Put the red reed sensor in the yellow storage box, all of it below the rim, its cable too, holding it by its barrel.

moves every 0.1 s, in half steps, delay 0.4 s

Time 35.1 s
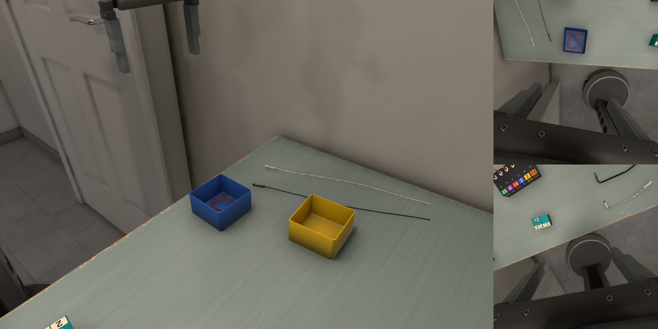C534 R404547298500600500424500435110e348443287 L464542383500600500424500435110e452451440

hold
R500504500 L500504500
R500516500e500516500 L500514500e500516500
R499530499e500532500 L500530500e500532500
R499544499e500544500 L499544499e500544500
R500554500e504548498 L499554499e504548498
R500552500e504548498 L500552500e504548498
R500544500e501544499 L500544500e500544500
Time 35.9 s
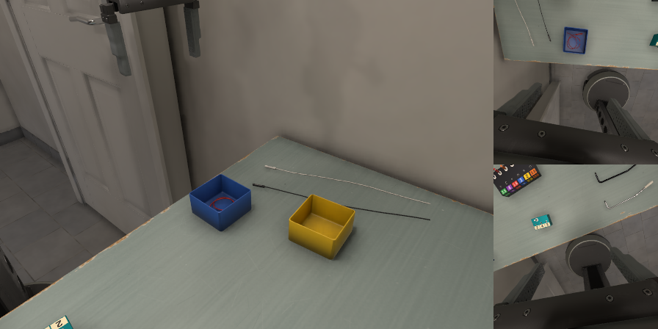C534 R404549298500600500424500435110e349444287 L464543383500600500424500435110e452452440

R500542500e500542500 L500542500e500542500
R497540500e499542501 L497540500e499540501
R499542499e499542501 L499542501e500542500
R500542500e500542500 L500542500e500542500
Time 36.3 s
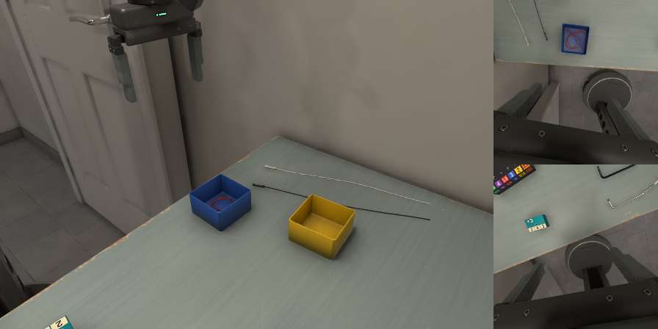C534 R404559298500600500424500435110e349454287 L464553383500600500424500435110e453461440

R500542500e500542500 L500542500e500542500
R500542500e500542500 L500542500e500542500
R500536500e497540500 L500536500e497540500
R500526500e494532503 L500526500e493534502
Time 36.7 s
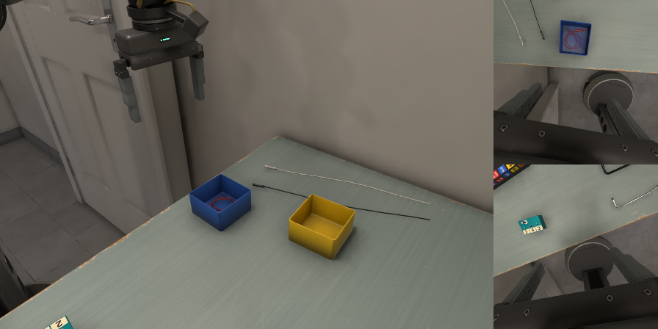C534 R404567298500600500424500435110e349462287 L464562383500600500424500435110e452470440

Re494516503 Le496518502
hold
hold
hold
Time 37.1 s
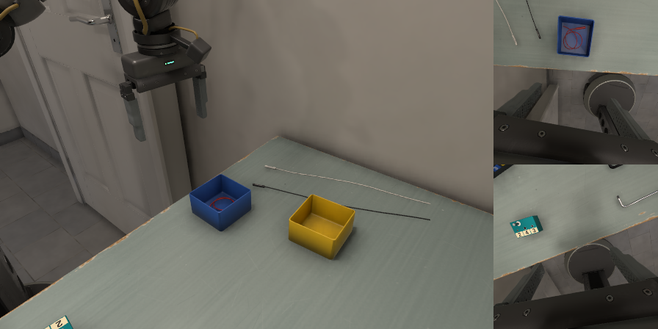C534 R404577298500600500424500435110e349471287 L464571383500600500424500435110e452478440

hold
L501500499500502500460
L510502493500514500460
L519502485500530500460
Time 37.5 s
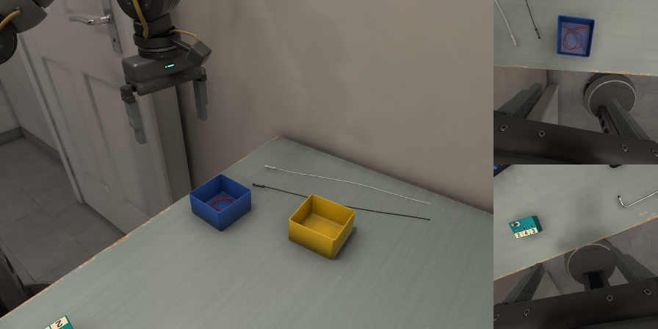C534 R404577298500600500424500435110e348473287 L464571383500600500424500435110e452480440

L536506473500552500460
L548508463500570500460
L555512458500582500460
L556516460499586499460
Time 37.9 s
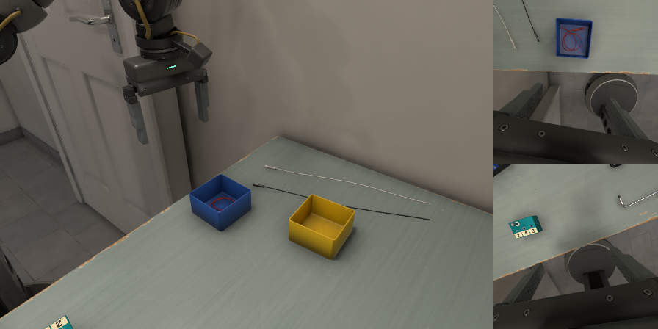C534 R404577298500600500424500435110e348473287 L465572382500600500420500440099e452480439

L555522461499588499500
R499500501 L554528463499588499500
L550532464499584499500
L545534466499580499500
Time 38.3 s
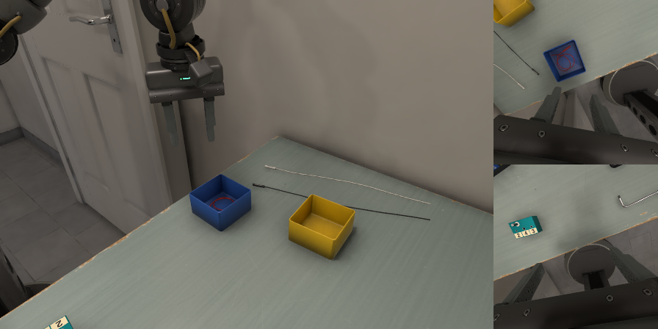C534 R404577298500600500424500435110e348473287 L475574375499600501401500485042e455479430

L534530475499562499500
L523522484499546499500
L511512491499524499500
hold
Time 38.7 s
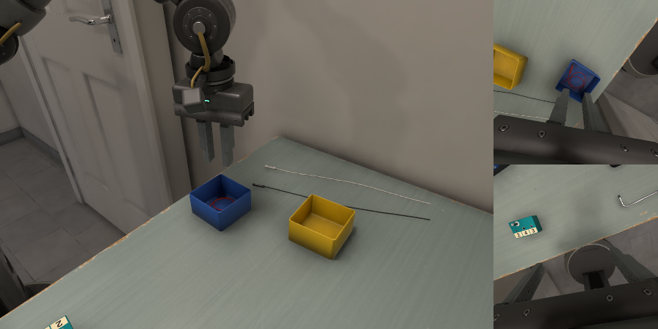C534 R404577298500600500424500435110e348473287 L485580367500600500410499544023e458480418

L500500500
L500498500500500500500
L500500500
hold
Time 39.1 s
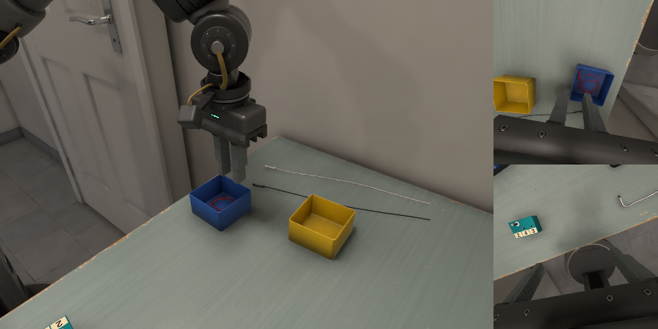C534 R404577298500600500424500435110e348473287 L489584364500600500426500567023e460482411

L501508501
L507520501
L513538501
L520556502
L520566502
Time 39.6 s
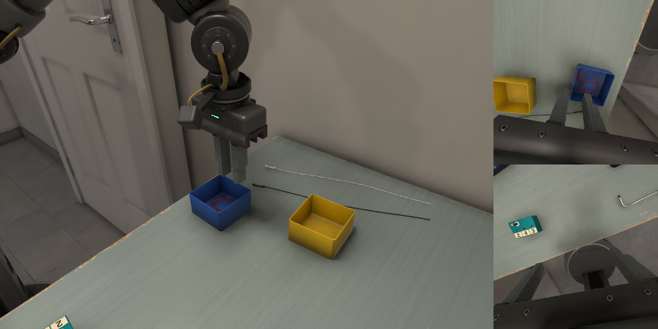C534 R404577298500600500424500435110e348473287 L490584364500600500426500567023e460482411

L514568499
L507558495
L503546497
L500530497
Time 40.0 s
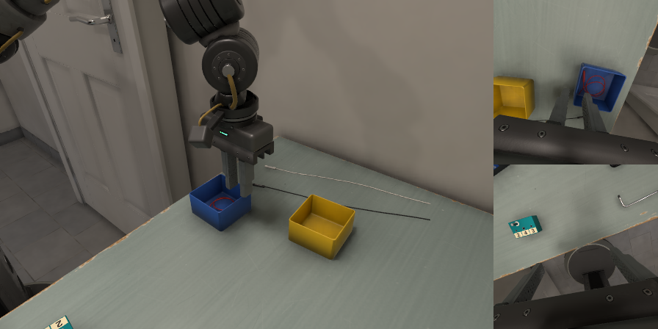C534 R404577298500600500424500435110e348473287 L493592364500600500426500567023e463486409

L500516500
L499506501
L497500503
L492500506
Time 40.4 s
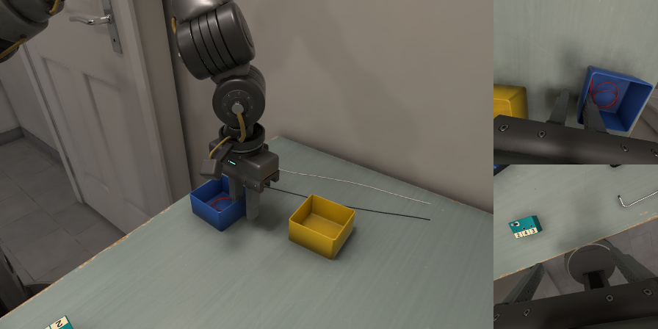C534 R404577298500600500424500435110e348473287 L494604364500600500426500567023e467494405

L489500509
L486500512
L488500510
L493492505
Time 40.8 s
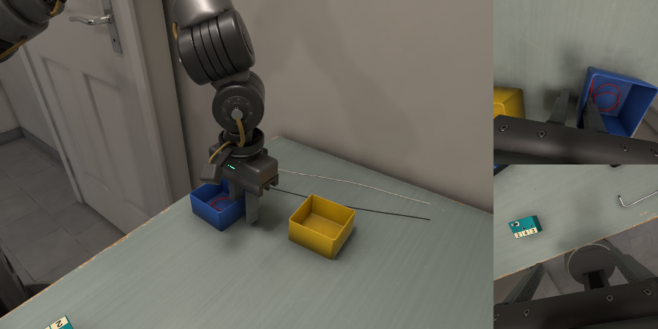C534 R404577298500600500424500435110e348473287 L494605364500600500426500567023e468495405

L500482497
L503462494500500500489
L501442496
L493438496500494497500
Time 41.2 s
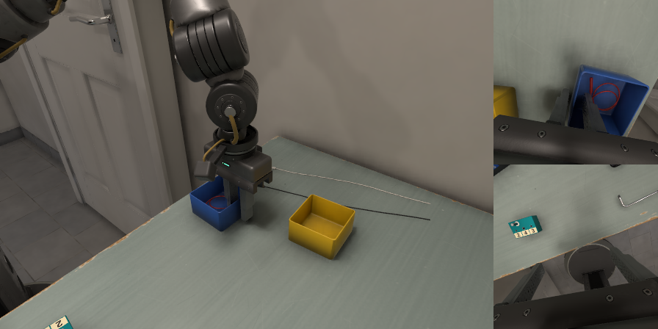C534 R404577298500600500424500435110e348473287 L491605366500600500426500567023e467494408

L480456495497486494500
L471476493494480492500
L470490494493476490500
L474496495494478492500
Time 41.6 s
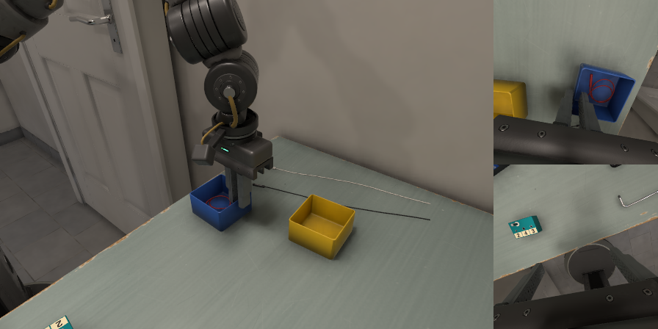C534 R404578298500600500424500435110e348473287 L492596365500600499426500567012e465490409

L479498497495484493500
L486500498497490497500
hold
hold
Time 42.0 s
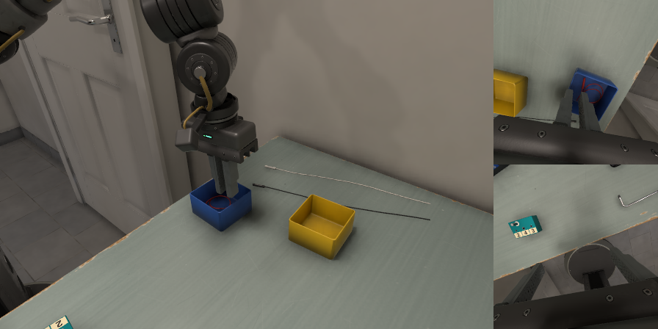C534 R404577298500600500424500435110e348473287 L486592364507600496417508555012e463486414

hold
L496506502503502506500
L494514503507502510500
L496532504508504512500
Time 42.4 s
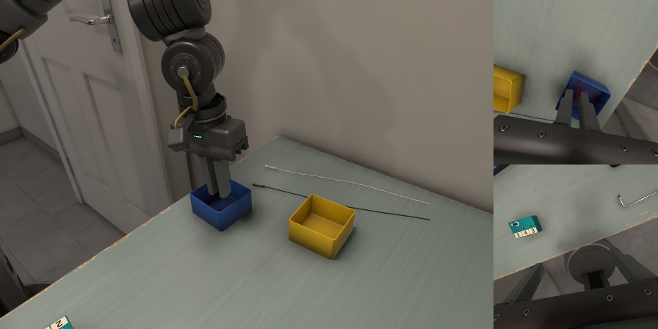C534 R404577298500600500424500435110e348473287 L484592364509599494414510550012e463486416

L497546503508504512500
L496550502
L496546499501500501497
L499536499
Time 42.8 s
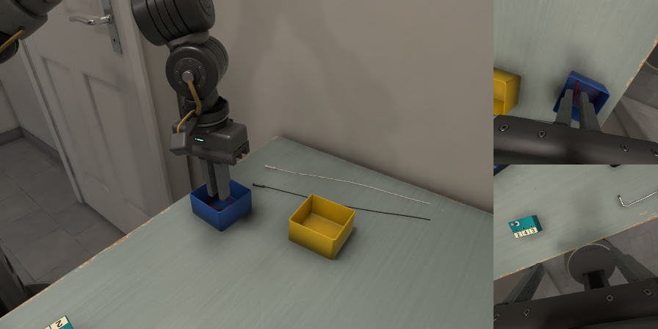C534 R404577298500600500424500435110e348473287 L483594364504600498414505551012e463487414

L500526500
L500514500
hold
L499506501500500500492
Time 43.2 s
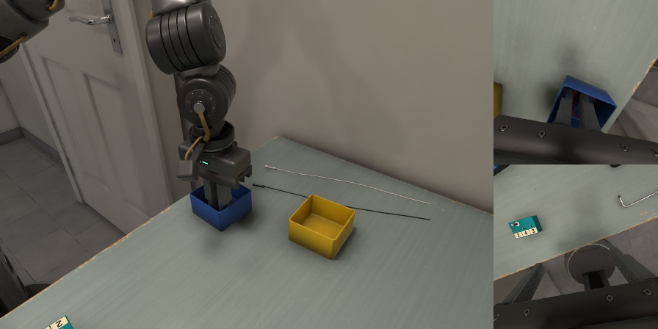C534 R404577298500600500424500435110e348473287 L483604364500600500415500552008e466492409

hold
hold
hold
hold
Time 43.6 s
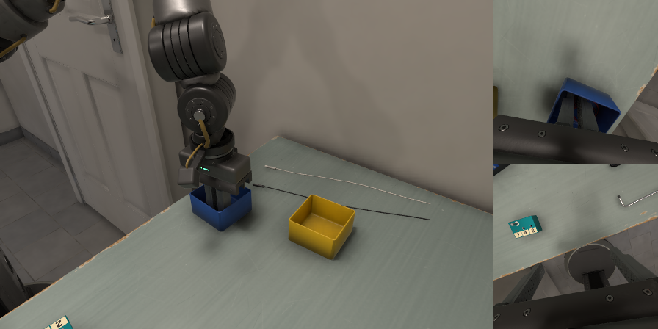C534 R404577298500600500424500435110e348473287 L483606364500600500415500552005e467494408

hold
L500492500
L500476500
L499448501
L494422503
L496400499499496501500
L497390492497490500500
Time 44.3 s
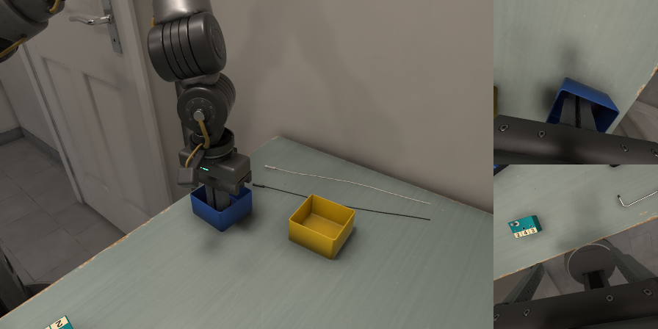C534 R404577298500600500424500435110e348473287 L483605364500600500415500552004e467494408

L498384490496484499500
L498384493496480499500
L501382496496478499500
L504384498494476497500
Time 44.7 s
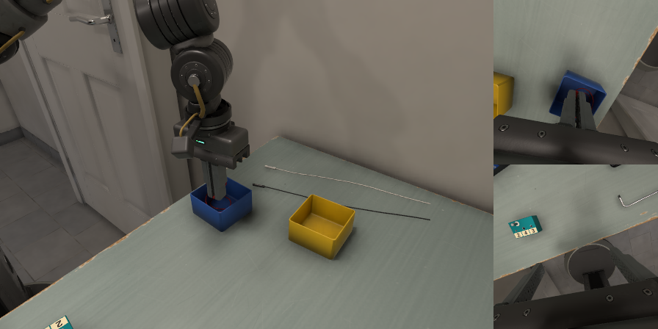C534 R404577298500600500424500435110e348473287 L482591365500600499414500551004e463485413

L514388497494476497500
L524400495493478499500
L538424489493478499500e493490493
L546452485494476497500e508506486
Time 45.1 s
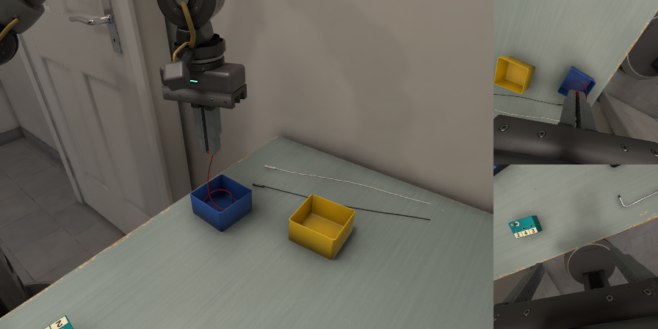C534 R404577298500600500424500435110e348473287 L482567363502600496408503540004e454474419

L559478481494476497500
L570492477494476497500
L578500474494478497500
L587502471493478496500
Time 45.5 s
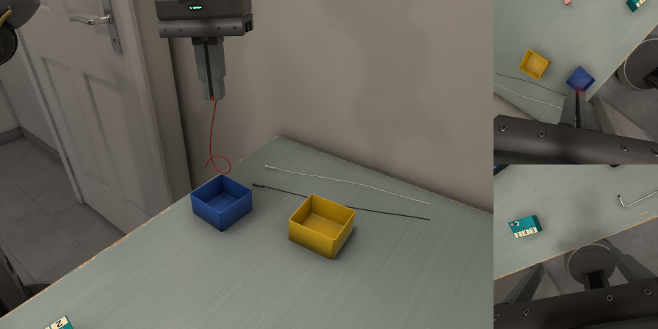C534 R404577298500600500424500435110e348473287 L487547362504600491403506524004e448467421

L592500468493478496500
L591500470493476496500
L584500471493476496500
L574502476493476496500
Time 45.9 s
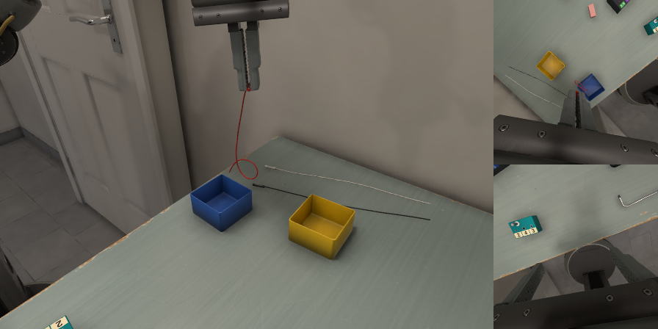C534 R404577298500600500424500435110e348473287 L500544357507599488401508507004e451470413

L562506483493478496500
L552514488493478496500
L539520490494482497500
L528522493496486499500
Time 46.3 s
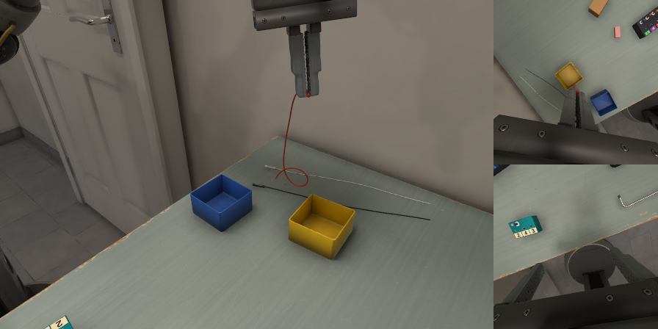C534 R404577298500600500424500435110e348473287 L518544351511598485401509490004e456475398

L515516495
L504506498499498499500
hold
hold
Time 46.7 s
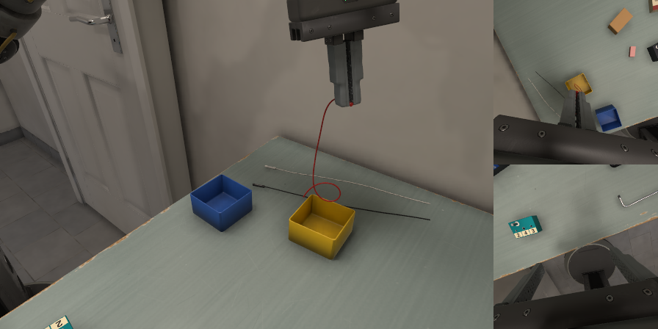C534 R404577298500600500424500435110e348473287 L529546348515597482404510475004e459482390

hold
hold
hold
hold
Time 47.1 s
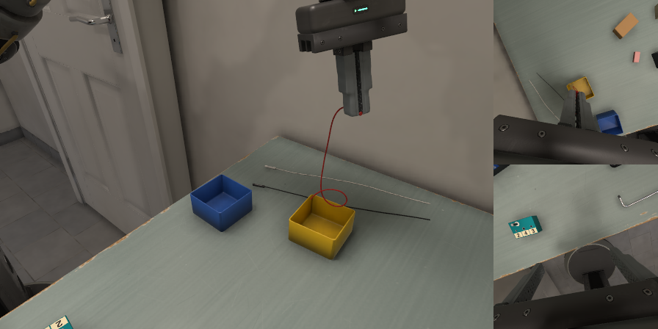C534 R404577298500600500424500435110e348473287 L531548347516597481405510472004e461484390

hold
hold
hold
hold
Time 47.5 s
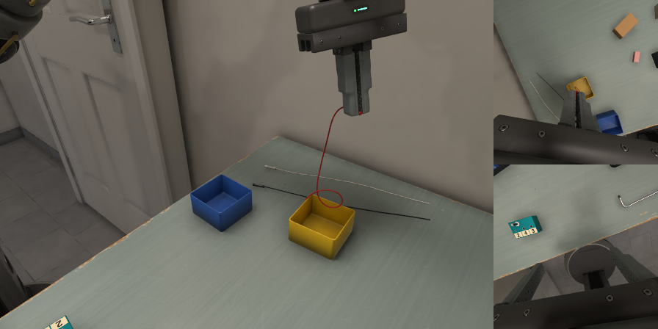C534 R404577298500600500424500435110e348473287 L531548347516597481405510472004e460484390

hold
hold
L497516500
L496534502
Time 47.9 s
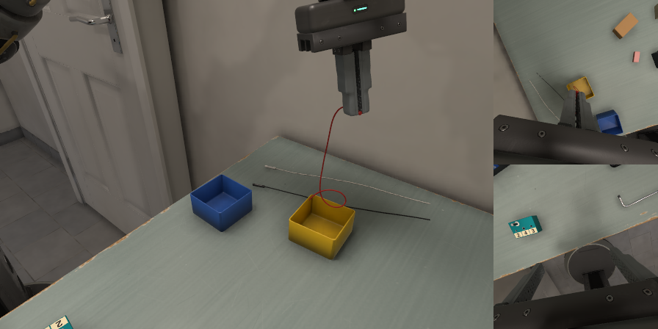C534 R404577298500600500424500435110e348473287 L531548347516597481404510472004e460484390

L494552503
L493560502500502500500
L493564493500510500500
L494566486499520499500
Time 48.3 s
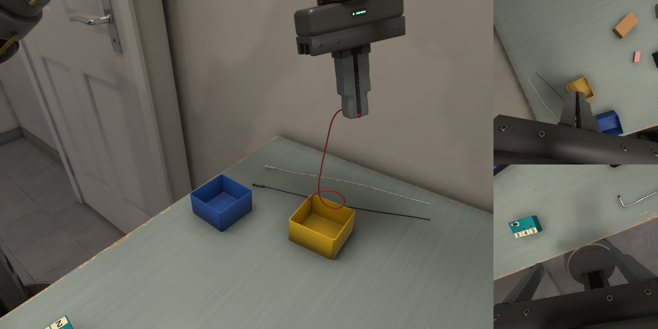C534 R404577298500600500424500435110e348473287 L530550347516597481404510472004e461484391

L494566480499528499500
L493564478499534499500
L492556479499536499500
L489548485497536497500
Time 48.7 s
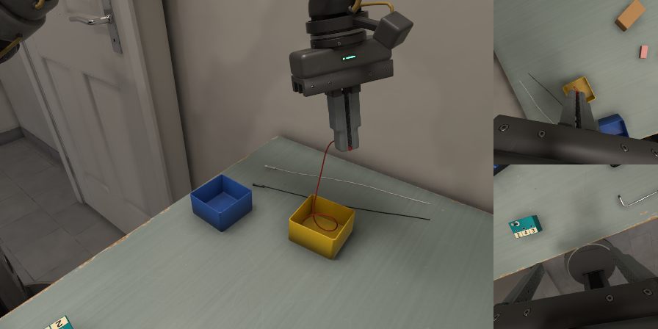C534 R404577299500600500424500435110e348473287 L529562347515597481403510477004e464488395

L485544489497538497500
L486540492497538497500
L488542495494536497500
L491540498493536496500
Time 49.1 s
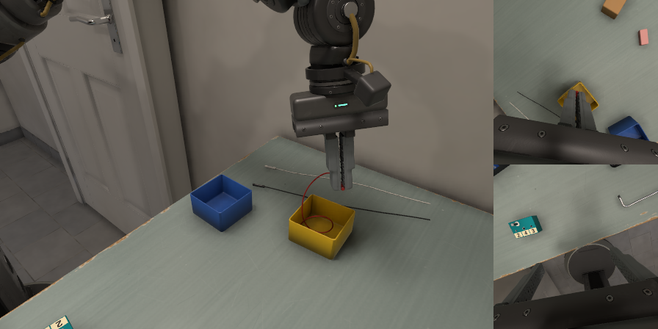C534 R404577298500600500424500435110e348473287 L528575343511597477401511500004e467494395

L492540503491536498500
L495536509491536498500
L499534516491536498500
L505532518491534498500
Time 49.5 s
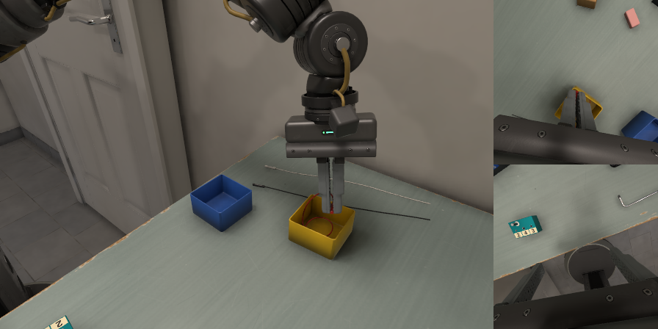C534 R404577298500600500424500435110e348473287 L525584341506596472404513525004e468498397

L508534518494528497500
L506538514497518497500
L503540508507508495500
L500540503515500492500
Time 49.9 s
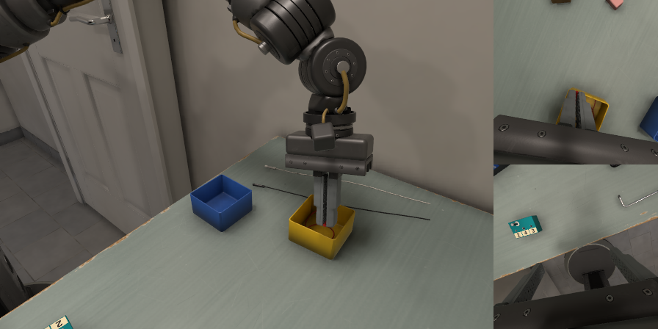C534 R404577298500600500424500435110e348473287 L525591343500594466414517548004e470503400

L500536500521496489500
L500532500525496488500
L500518500517496491500
L500504500507498495500
